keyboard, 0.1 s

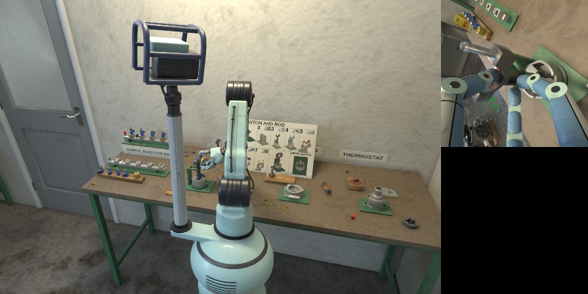R -123 853 1356, -77 60 22, 58 80 -16, 20, tips 0 -31 148, 10 6 147, -10 6 147. Base. Camera 996, -2 49 87, 100 3 0

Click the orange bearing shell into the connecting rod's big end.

> x4 thumb 0 0 -2
